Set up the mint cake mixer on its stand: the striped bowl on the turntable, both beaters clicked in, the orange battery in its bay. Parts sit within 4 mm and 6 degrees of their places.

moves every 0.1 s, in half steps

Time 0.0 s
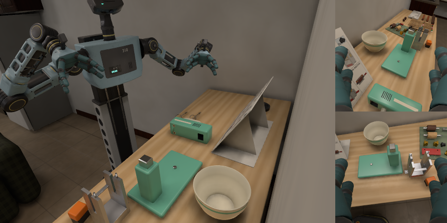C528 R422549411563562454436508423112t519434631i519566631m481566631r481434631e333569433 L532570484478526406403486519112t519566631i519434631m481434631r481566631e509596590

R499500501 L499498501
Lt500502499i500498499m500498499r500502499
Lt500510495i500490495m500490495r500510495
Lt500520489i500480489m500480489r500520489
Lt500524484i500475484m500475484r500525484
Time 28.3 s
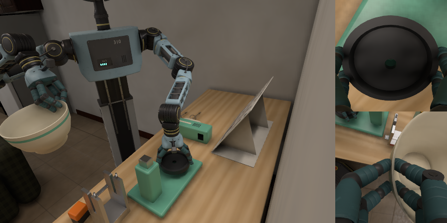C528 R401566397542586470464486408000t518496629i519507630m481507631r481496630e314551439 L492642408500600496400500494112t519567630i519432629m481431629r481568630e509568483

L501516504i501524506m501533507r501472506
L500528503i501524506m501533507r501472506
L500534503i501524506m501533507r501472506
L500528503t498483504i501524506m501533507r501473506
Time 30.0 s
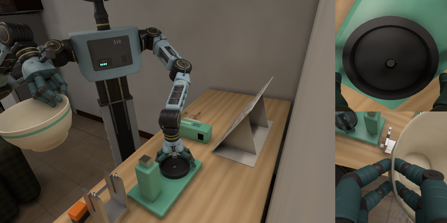C528 R409558387543585469468482407000t519495629i519507630m481507631r481495630e326555428 L492648408500600495400500494112t519580623i519420622m481419622r481579623e506570483

R555520445490494501500 L500452503t500492505i500507504m500508505r500494504
R534516466 L500424503497500500500t500487508i500512508m500512508r500489507
R517508486494498500500 L500404506494500500500i500512508m500513508r500489507
L499384504484506499500t500488505i500511506m500512506r500489506e549470521
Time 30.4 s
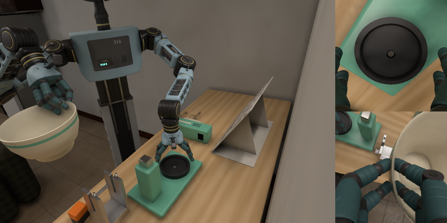C528 R415561381543584468470480407000t519495629i519507630m481507631r481495630e333557424 L492636408501600493400500494112t519568630i519430629m481430629r481570629e511567484

L496374504473510499500t500489502i500512503m500512503r500489503
L496386501467514499500i500512502m500511502r500489502
L496410501469512500500i500506500m500506500r500494500
L497444503479510501500t500497500i500505500m500504500r500495500
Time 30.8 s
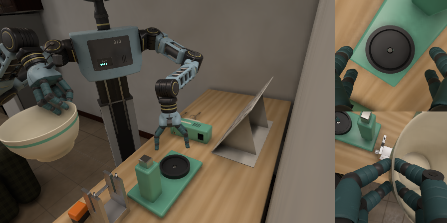C528 R415561381543584468470479407000t519495629i519507630m481507631r481495630e334557424 L491619407501597477400501501101t519559631i519441631m481441631r481559631e520563490

Lt500496501i500505501m500506501r500494501
Lt500499500i500501500m500501500r500499500
Rt499530479i500453442m500453440 L500498503499500499500t500493501i500511502m500511502r500489502
Lt500501499i500499499m500499499r500501499
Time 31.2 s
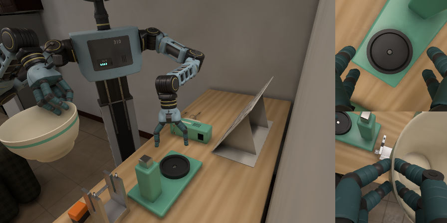C528 R415561381543584468470479407000t519495630i519507630m481507631r481495630e334557424 L491617407500596474400501502091t519554632i519447632m481447632r481554632e522562492

hold
L500498503
Lt500502500
Li500499500r500501500
L501498501
R501496504
hold
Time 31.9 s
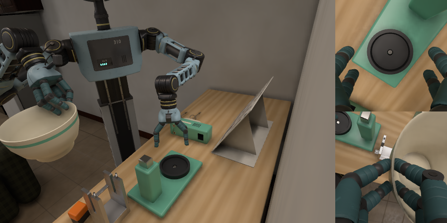C528 R415561381543584468470479407000t518495630i519507630m481507631r481495630e334557424 L491617407500596474400501502098t519557631i519443631m481443631r481557631e522562492

hold
hold
B500500501
R500498503 B496500508
B489501520
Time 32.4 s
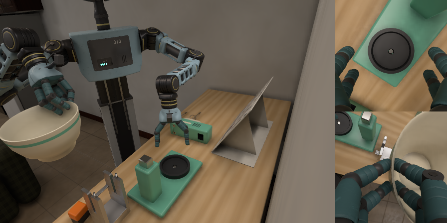C528 R417561381544584468472480406000t518495630i519507630m481507631r481495630e334557424 L492617408501597474400501501098t519557631i519443631m481443631r481557631e522562493

B481501536
L500496508 B474501549
B467501561
B463502569
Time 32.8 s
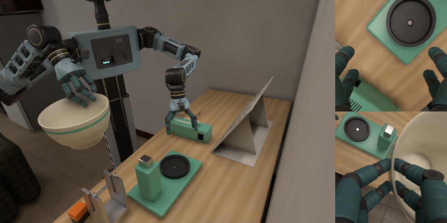C528 R433561395548584475486479403000t518495630i519507630m481507631r481495630e343557424 L504617433505596474401501486098t519557631i519443631m481443631r481557631e521562517

B460501574
B460501576
B460501575
B463501571
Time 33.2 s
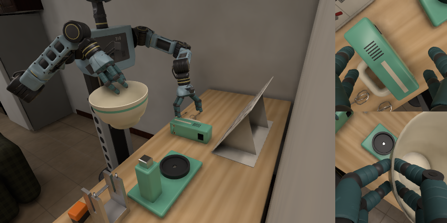C528 R453561418552584486507479402000t518495630i519507630m481507631r481495630e359557426 L514617470510596475406501465098t519557631i519443631m481443631r481557631e512562556

Rt500530479m500454438 B467501563
B473501552
B479501539
B487501524
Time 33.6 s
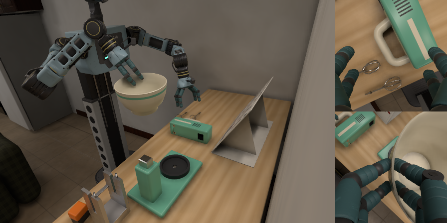C528 R463560434554584493521479404000t519495630i519507630m481507631r481495630e370557430 L515617494514596477412501452098t519557631i519443631m481443631r481557631e501562581

B495500510
hold
hold
hold
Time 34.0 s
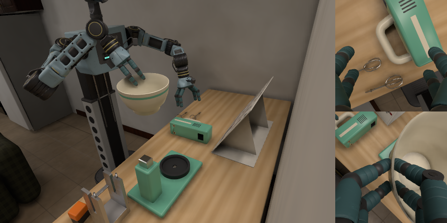C528 R464561434553584494522480405000t519495630i519507630m481507630r481495630e371557430 L516617495514596478413501451098t519557631i519443631m481443631r481557631e499562584

hold
R500496506
R523508497496498499500
R548526486496496499500
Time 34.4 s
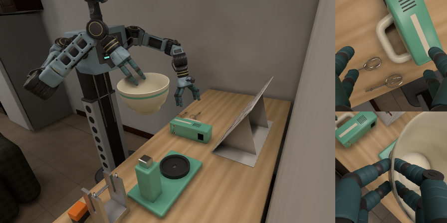C528 R465561434554584494522479405000t519495630i519507630m481507630r481495630e372558430 L515616495514596477413501451098t519557631i519443631m481443631r481557631e499562584

R571556477494492497500
R578586476492492497500
R572616479492492497500
R559640483493494496500
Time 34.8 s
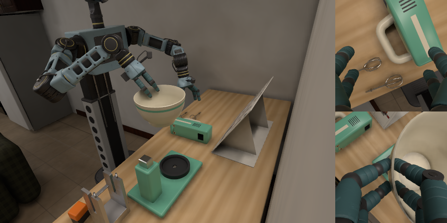C528 R478576430555584494526476406000t519495630i519507630m481507630r481495630e378562432 L516617495514596477413501451098t519557631i519443631m481443631r481557631e499562584

R542658489493494496500
R530668493
R517668497e490558530
R508662500e492556531
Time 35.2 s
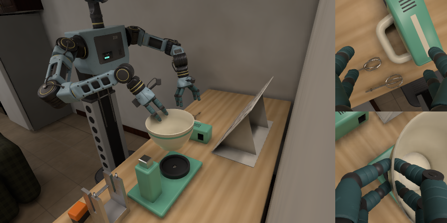C528 R483602428556583493528474407000t519495630i519507630m481507630r481495630e377570436 L516617495514596477413501451098t519557631i519443631m481443631r481557631e499562584

R501638501t499529480i500454441
R497606503
R496566504
hold
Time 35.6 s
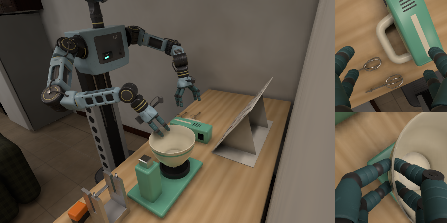C528 R483618428556583493528474408000t518495630i519507630m481507630r481495630e376576439 L516617495514596477413501451098t519557631i519443631m481443631r481557631e499562584

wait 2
R499498501
hold
R500504500
R501514499499498499500
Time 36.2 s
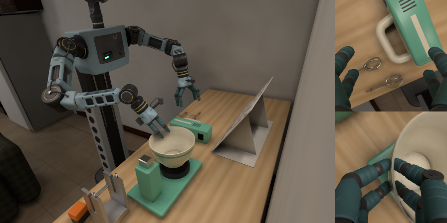C528 R483620428556583493527474408000t518495630i519507630m481507630r481495630e376577440 L516617495514596477413501451098t519557631i519443631m481443631r481557631e499562584

R503526497
R501532499
R500534500
R499534504
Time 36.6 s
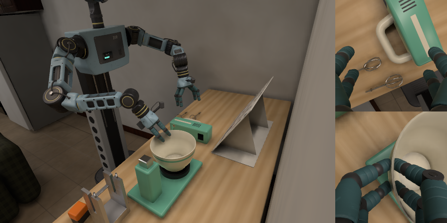C528 R484625428556582494528474408000t518495630i519507630m481507630r481495630e376578441 L516617495514596477413501451098t519557631i519443631m481443631r481557631e499562584

R499528504
hold
R499506501
hold
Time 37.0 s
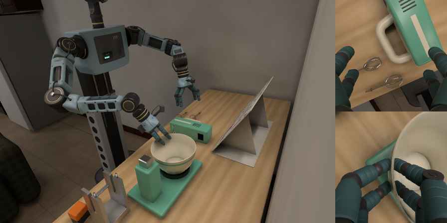C528 R484629428556582494528473408000t518495630i519507630m481507630r481495630e377579442 L516617495514596477413501451098t519557631i519443631m481443631r481557631e499562584

hold
hold
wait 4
R500498500500500500500t500516492i500468476m500467474r500528481 L489502489496488496500
R500496500t500499500i500499500m500501500r500501500 L479508473489474492500
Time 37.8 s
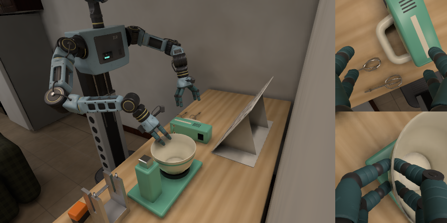C528 R484629428556582494528473408000t518495630i519507630m481507631r481495630e377579442 L515617494515596477414501449098t519557631i519443631m481443631r481557631e499562584

Rt500498500i500502500m500502500r500498500 L462514451482456484500
Rt500496500i500504500m500504500r500496500 L452520435476444479500
Rt500490500i500510499m500509499r500489500 L449530429475440477500
Rt500483500i500516499m500515499r500482500 L456538434475446480500
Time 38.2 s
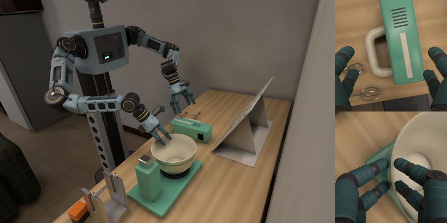C528 R484629427556582493528473408010t519488630i519513631m481514631r481488630e377579442 L509621484533591473433502426098t519557631i519443631m481443631r481557631e496566577

Rt500486500i500512500m500512500 L473546448482460484500
Rt500492500m500507500r500491500 L487550465487474490500
Rt500498501 L497538483
R499496504 L500522494
